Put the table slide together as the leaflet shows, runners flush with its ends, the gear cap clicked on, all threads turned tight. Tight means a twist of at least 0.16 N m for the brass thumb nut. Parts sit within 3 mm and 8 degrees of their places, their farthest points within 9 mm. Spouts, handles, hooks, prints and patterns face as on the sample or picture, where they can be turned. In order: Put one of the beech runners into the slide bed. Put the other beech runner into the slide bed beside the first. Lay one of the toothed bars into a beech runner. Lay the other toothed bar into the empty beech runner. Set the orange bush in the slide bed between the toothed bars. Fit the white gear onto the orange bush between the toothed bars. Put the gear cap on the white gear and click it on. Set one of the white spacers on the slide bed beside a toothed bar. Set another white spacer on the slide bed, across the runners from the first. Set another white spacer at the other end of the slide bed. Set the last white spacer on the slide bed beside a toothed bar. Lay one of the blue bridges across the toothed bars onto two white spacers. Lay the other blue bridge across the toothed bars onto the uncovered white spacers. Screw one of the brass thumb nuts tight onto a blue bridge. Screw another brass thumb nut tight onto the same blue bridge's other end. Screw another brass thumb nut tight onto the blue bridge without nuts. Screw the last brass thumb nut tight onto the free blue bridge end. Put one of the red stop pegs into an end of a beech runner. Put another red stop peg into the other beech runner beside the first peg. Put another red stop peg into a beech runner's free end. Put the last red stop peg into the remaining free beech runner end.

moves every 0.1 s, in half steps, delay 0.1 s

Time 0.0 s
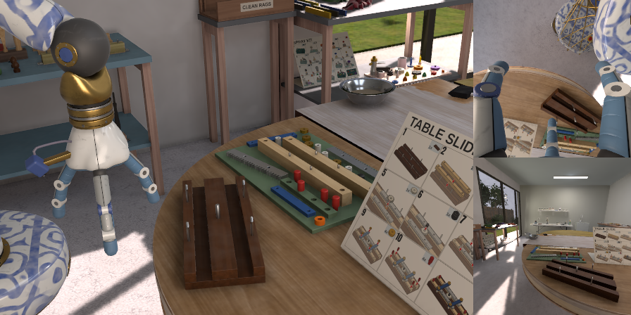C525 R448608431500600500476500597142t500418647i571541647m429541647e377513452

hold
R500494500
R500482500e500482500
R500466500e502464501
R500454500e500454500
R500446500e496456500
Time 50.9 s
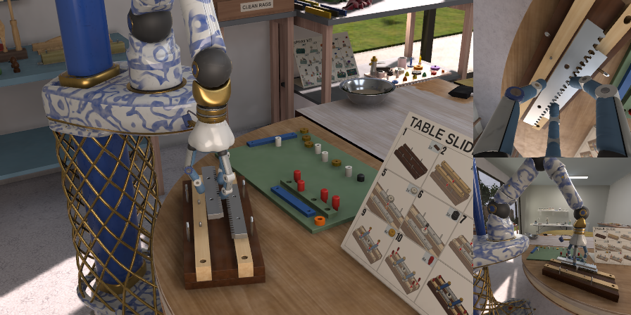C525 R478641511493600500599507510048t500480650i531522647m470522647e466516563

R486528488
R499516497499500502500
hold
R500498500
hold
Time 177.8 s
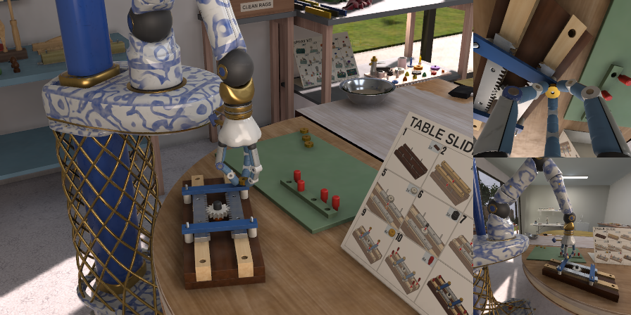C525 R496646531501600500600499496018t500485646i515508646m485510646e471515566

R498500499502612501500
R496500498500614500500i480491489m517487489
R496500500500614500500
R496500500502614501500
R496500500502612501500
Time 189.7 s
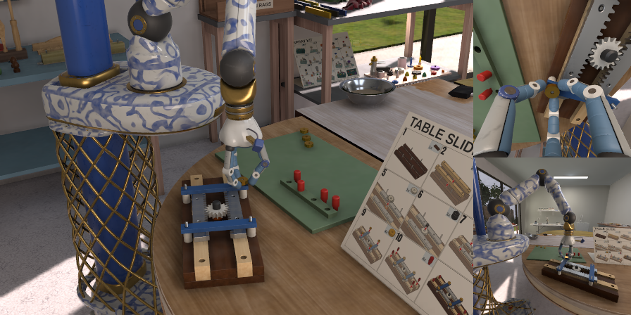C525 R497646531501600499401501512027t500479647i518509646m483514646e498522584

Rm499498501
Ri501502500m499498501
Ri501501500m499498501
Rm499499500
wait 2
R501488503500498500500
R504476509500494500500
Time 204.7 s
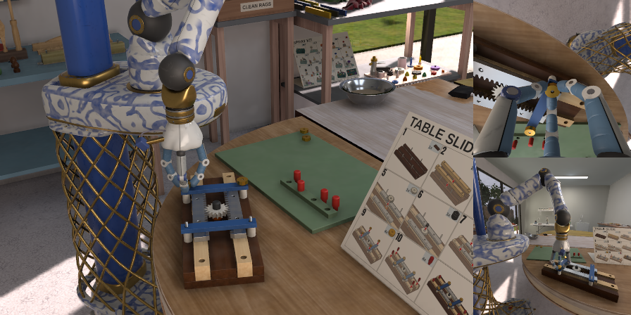C525 R466646528500600499500501600018t500483646i515509646m485508646e495524576

R497500501502474501500i501501500m499500500
R499500502502438501500t500499500i502501500m499501500
R499500502503402499500t500498499m499502499
R497498501503384499500t500497500i503501500m498503500
R498498499501380498500t500495500i504502500m496504500
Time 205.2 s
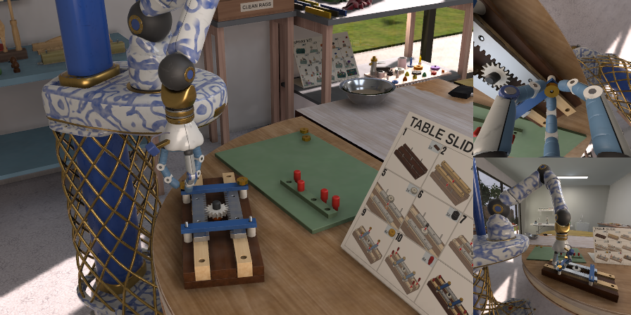C525 R465646528499600500450500587024t500480646i517510646m482509646e491522575

R500498500501378498500
R500500500501378498500
R500500500500378500500
R501498498501380498500
R501498498501378498500
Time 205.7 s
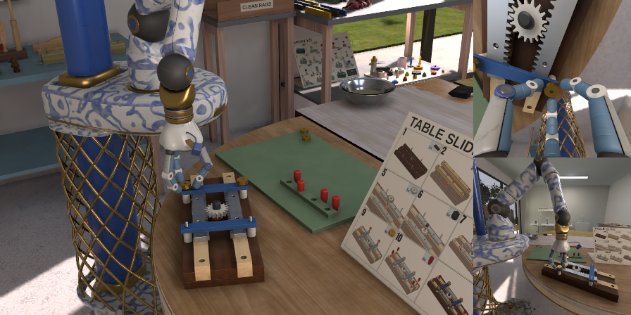C525 R465646528500600500401500485033t500476647i521512646m479512646e477515571

R500498500501380498500
R500500500500380500500
R500500500500380500500
R500500500501380498500
R500498500501380498500
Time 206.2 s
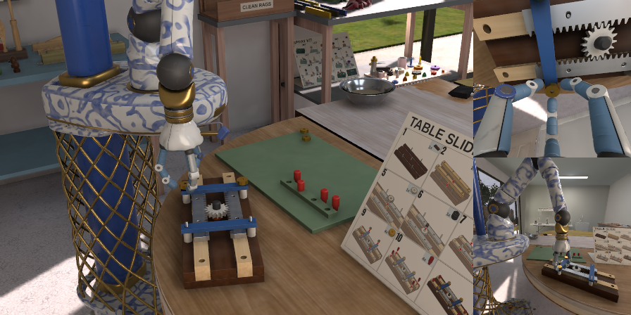C525 R465646528500600500468500405033t500476647i521512646m479512646e467512567

R500498500501380498500
R502500501500380500500
R500500500500380500500
R500498500500380500500
R501498498501380498500
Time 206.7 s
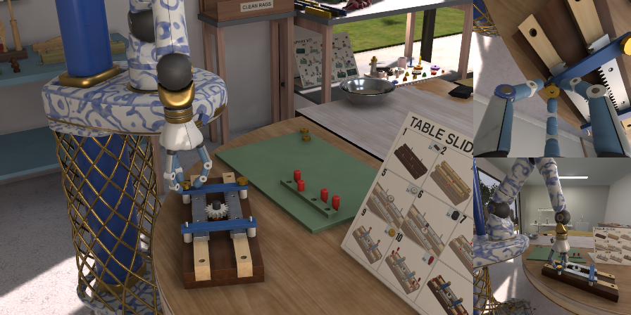C525 R464646528500600500568500427033t500476647i521512646m479512646e457511565

R501500498501380498500
R500500500498380499500
R500500500498380499500
R500498500500380500500
R500498500500380500500
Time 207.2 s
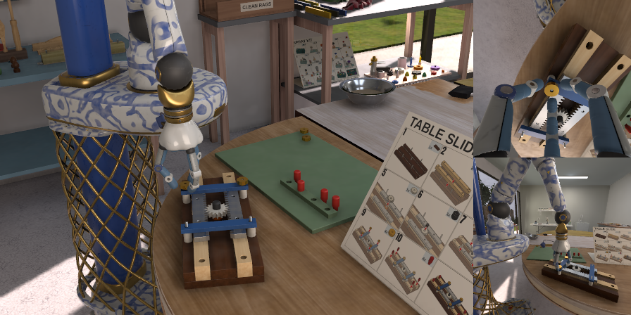C525 R464646528500600500599500516033t500476647i521512646m479512646e449511563

R500500500498380499500
R501500503498380499500
R499500502500380500500
R500498500500380500500e466508492
R500500500498380499500
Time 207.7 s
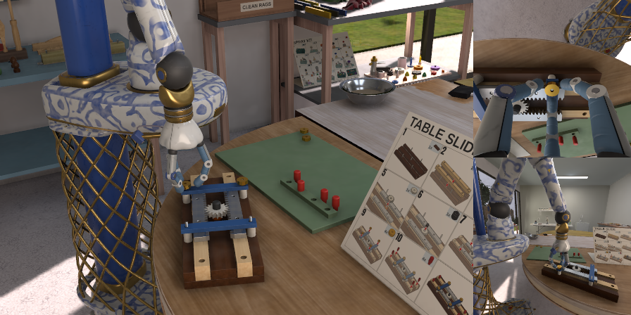C525 R464646528499600501521500598033t500475647i521512646m479512646e437514560

R500500500498388499500
R500500500498428499500
hold
R500500500500496500500
hold
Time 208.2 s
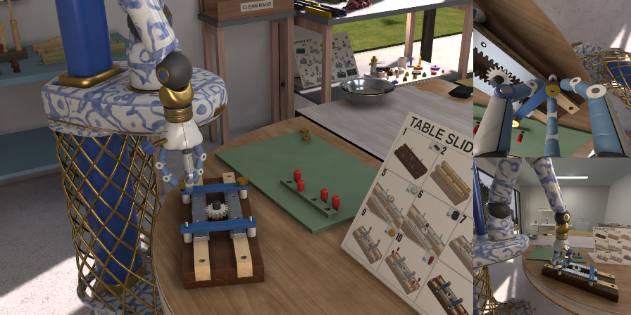C525 R464646528499600500467500595033t500475647i521512646m479512646e433515559

hold
Rt500503500i498499500m502499500
R498500499t500505500i497498500m504498500
R496502498500502500500t500505500i497498500
R496502498500514500500t500505500i496498500m504498500
R498500499500532500500t500505500i496498500m504497500
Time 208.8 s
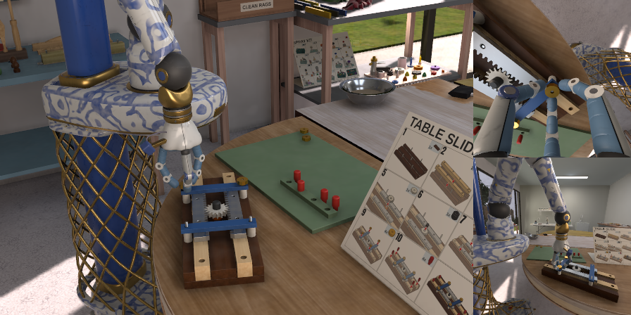C525 R463646528499600500471500596025t500481647i518510646m482511647e433515559

R498500499500564500500t500505500m499500500
R500500500503594499500t500500499i496498501m499500500
R498500499503610499500t500502499i499500500m502498499
R500500500502614501500t500507497i493496496m510494496
R499502502502614501500t500513495i486492492m517490492
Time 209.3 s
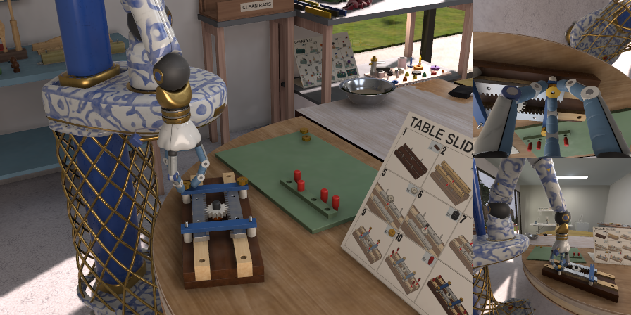C525 R463646528500600500540500592021t500483646i516509647m482511647e438514560

R500502500502612501500t500515492i481490488m521488488
R500500500502612501500t500514493m519488489
R500500500502612501500i481492489m518487489
R501500498500612500500i480493489
R499500497499612502500i480494489m517486489
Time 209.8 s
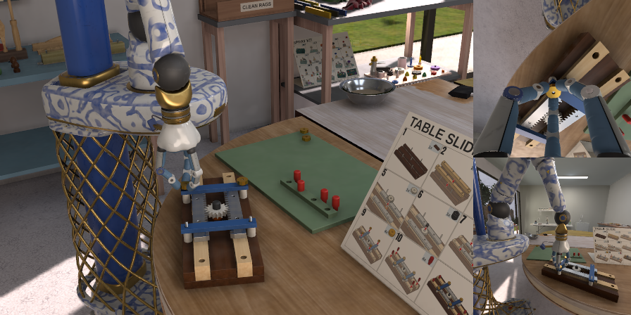C525 R463646528501600501599499514017t500486645i516506646m485511646e447512562

R499500497501612503500
R498500499502612501500
R496500498500612500500i479495490m516486490
R496500498500614500500
R496500498500614500500
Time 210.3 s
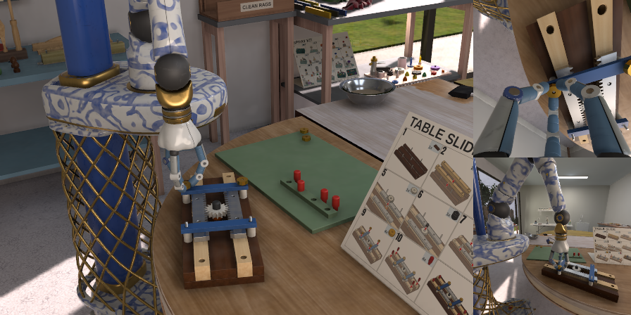C525 R464646529501600500564500423017t500486646i516506646m485511646e456511564

R496500498500612500500i478495489m516485490
R497498501499612502500
R497500501501614503500
R495500502502614501500
R496500503500612500500
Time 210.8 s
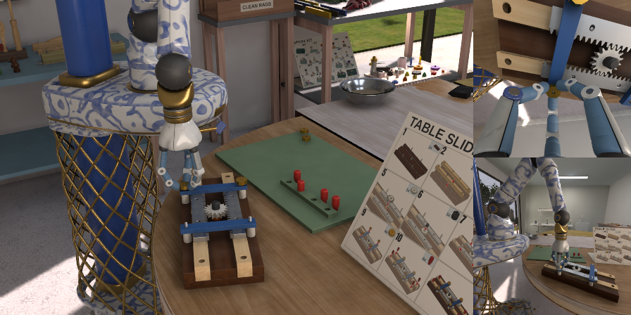C525 R464646529501600500459500409017t500486646i516507646m485510646e467512568

R496500504499614502500
R497500505499612502500
R497500505500612500500
R497500505502612501500t501513493i478496489m516486489
R497500505502612501500
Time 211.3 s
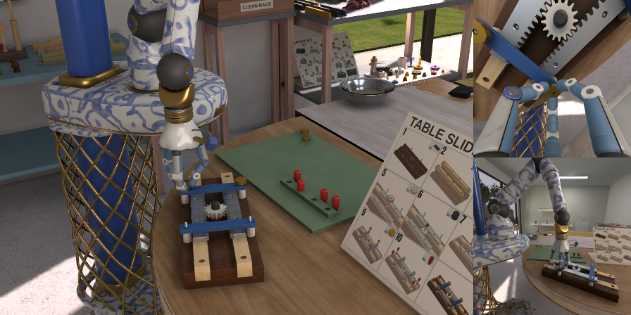C525 R465646528500600499401500487017t500486646i516507646m485510646e478515571

R497500505502612501500
R499500506502614501500
R500500504502614501500
R500500504502612501500
R500500504500612500500
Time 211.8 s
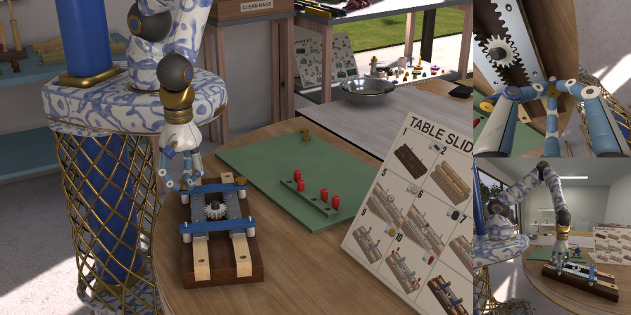C525 R465646527500600500430500571017t500485646i515508646m484509646e487519573

R502500505500612500500
R502500505502604501500
R502500505502566501500
R501500503502526501500t501514493i481494490m519488489
hold
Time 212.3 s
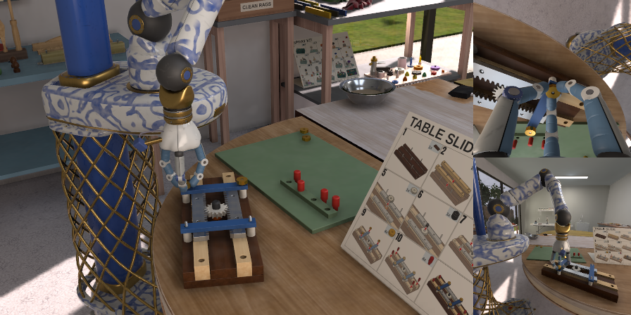C525 R465646528500600500502500600017t500486646i514509646m483509647e495525576

hold
Rt501510495i485495493m515491492
R503500504500494500500t500503499i495498498m505497498
R503500504500486500500t500499500i501500500m499500500
R501500503502472501500t500499500i501501500m499500500
R501500503502436501500t500498500m498500500
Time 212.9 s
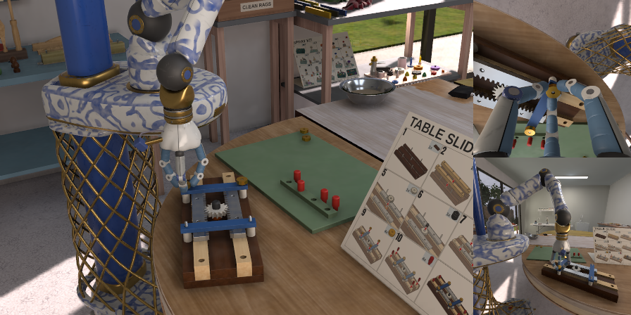C525 R465646528500600500493500600021t500484646i516509647m482510647e495524576

R501500503503402499500i501502500m498501500
R500500504501384498500t500493500i504503500m495503500
R499500502501380498500t500492500i505503500m497502500
R499498502501382498500m499501500
R500498500501382498500t500497500
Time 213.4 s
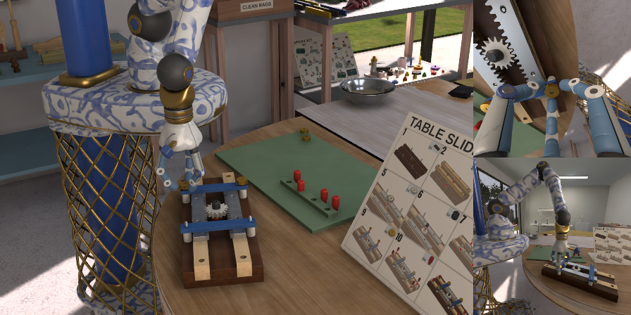C525 R465646528500600500419500559032t500476646i520512647m478512647e487519574

R500498500500380500500i501500500
R498500499500382500500
R500500500500382500500
R500498500501382498500
R500498500501382498500
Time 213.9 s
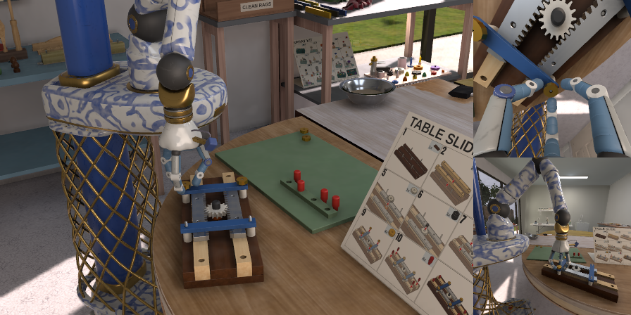C525 R464646528500600499409499458034t500475646i521512647m478512647e476514570

R498498499501380498500
R500500500500382500500
R500500500500382500500
R500500500500382500500
R500498500501384498500
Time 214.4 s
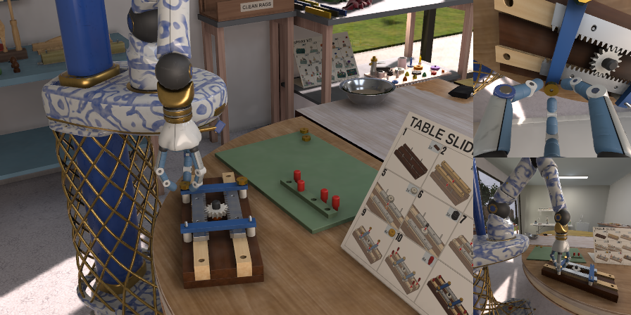C525 R464646528500600499494499400034t500475646i521512647m478512647e465512567

R500498500501382498500
R500500500500382500500
R500500500500382500500
R500500500500382500500
R500498500500382500500
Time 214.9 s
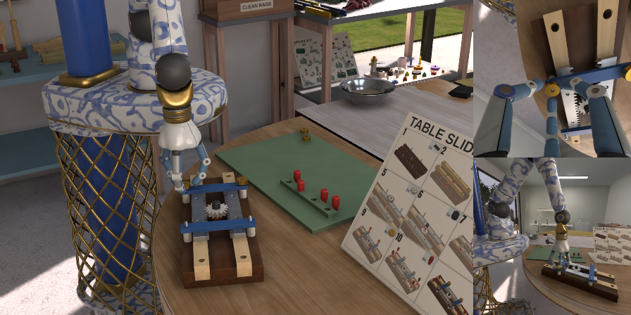C525 R464646528500600500585500447034t500475646i521512647m478512647e456511564

R500498500498382499500
R500498500498382499500
R500500500500384500500
R500500500500382500500
R500500500500382500500e466506492
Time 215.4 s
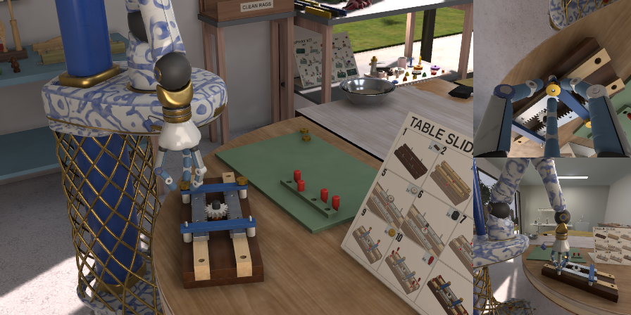C525 R464646528500600500588500548034t500475646i521512647m478512647e446512562

R500500500498382499500
R500500500498390499500
R500498500500430500500
R500498500500472500500
hold
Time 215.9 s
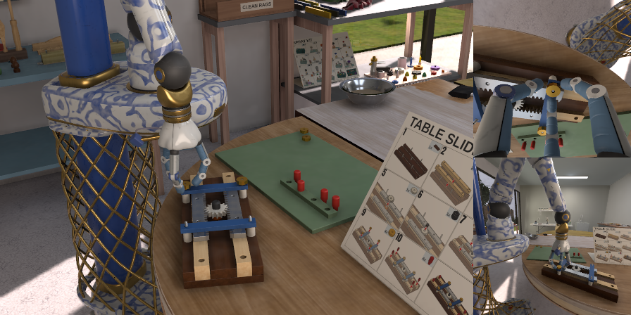C525 R463646528499600500522500598034t500475646i521512647m478512647e438513560

hold
R499500502t500502500i497498500m503499500
R499504502t500504500i495497500m505498500
R498506504500504500500t500504500m505497500
R499504502500514500500t500504500i495497500m505497500
R499500502500532500500t500504501i495497500m501500500
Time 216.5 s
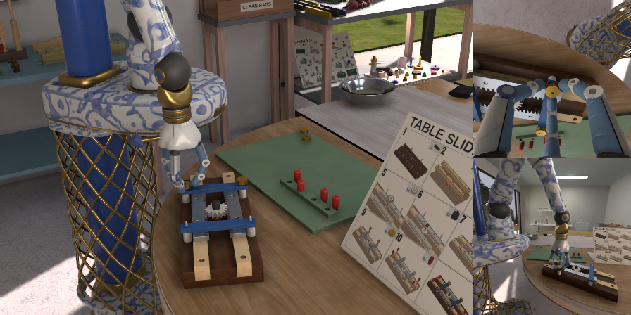C525 R463646528500600500522500598026t500478646i518510647m482511647e438513560

R497500501502564501500t500504500i495497500
R498500499503592499500t500505500i499500499m500500499
R500500500502606501500t500504498i495497497m508495497
R500500500500610500500t500508496i488493493m515490493
R500500500500610500500t500513493i480489488m521486488
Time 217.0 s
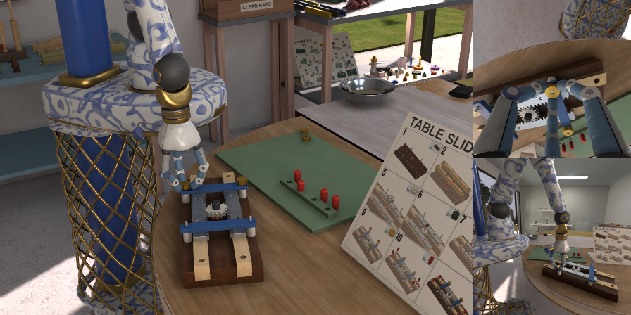C525 R463646529500600501575499567021t500483647i515509647m482512647e443512561

R498500499502612501500t500514493i479489488m520486488
R498500499502610501500i479490488
R498500499502610501500
R498500499500610500500i479492488
R497500501499610502500
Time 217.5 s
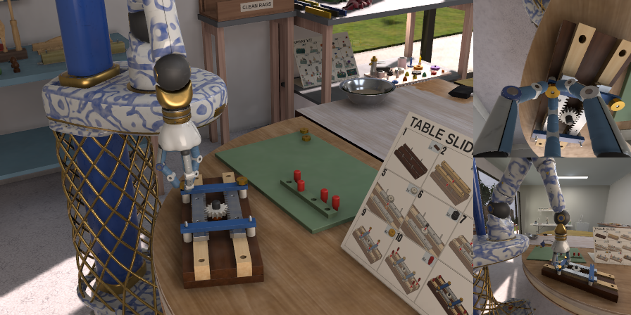C525 R464646529501600500593499464018t500484646i515507647m485511646e454511564

R497500501499610502500
R497500501500610500500
R497500501500610500500
R497500501502610501500i477493488m517485489
R497500501502610501500
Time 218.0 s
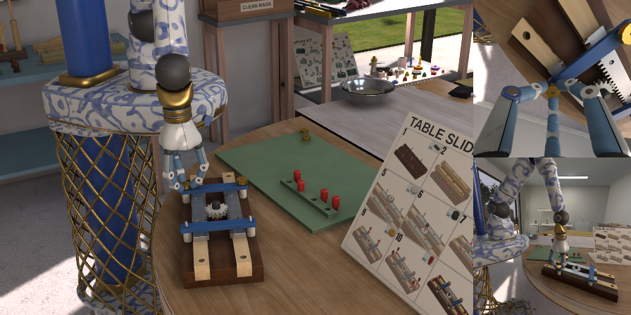C525 R464646529501600499530499405018t500484646i516507647m486511646e461511566

R496502503502610501500
R496502503501610503500
R498502504501610503500
R498502504499610502500m517489490
R498502504500610500500
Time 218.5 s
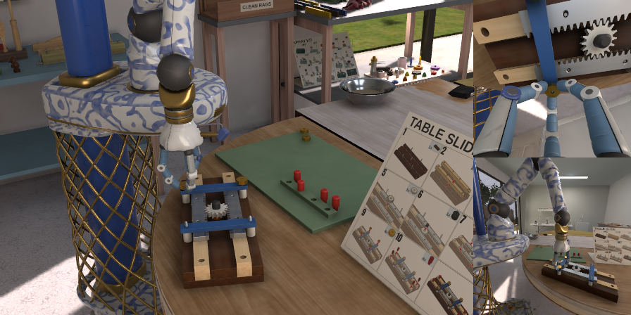C525 R465646529499600499429499430018t500483646i515508647m485508646e473514569

R498502504500610500500
R498502504502606501500
R498502504502590501500
R498500504500574500500
R498500504500564500500
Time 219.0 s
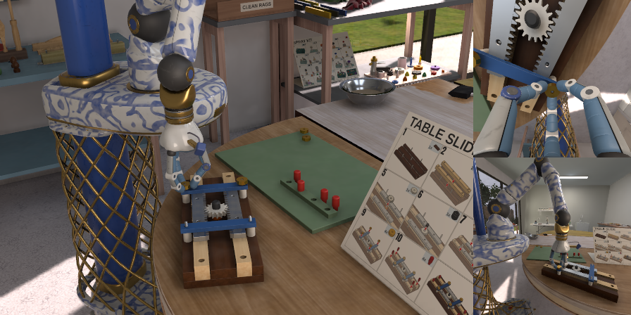C525 R465646528500600500401500513018t500483646i515508647m485509646e482517572

R498502504502560501500
R498502504502562501500
R498500504500562500500
R498500504500562500500
R498502504500560500500t501514493i476496488m516486490
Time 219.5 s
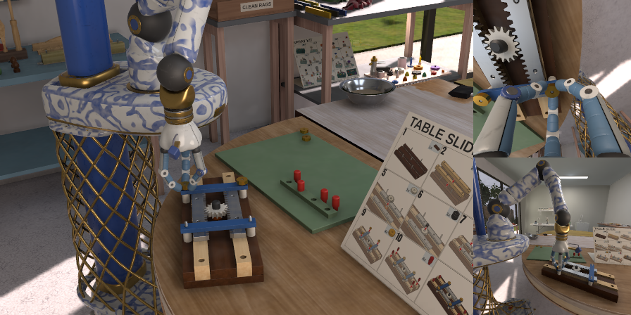C525 R465646528500600500420500560018t500483646i515505646m486511646e486519573

R500502504502560501500
R500500504502562501500
R500500504501562503500t501514493i476498488m515485490
R499502502499560502500
R499500502500546500500
